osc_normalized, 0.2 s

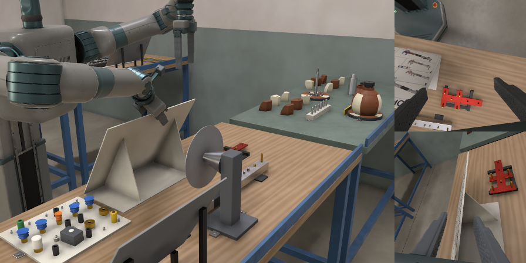R 464 60 246, -11 78 -62, 82 -28 -50, 50. L 447 377 370, 0 0 -100, 0 100 0, 128. Base. Camera 998 -1124 648, -30 89 -33, 95 32 -1

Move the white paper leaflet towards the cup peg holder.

[0.003, 0.002, -0.001, 0.000, 0.000, 0.000, 0.84, 0.000, 0.000, 0.000, 0.000, 0.000, 0.000, -1.00, 0.000, 0.000, 0.000]
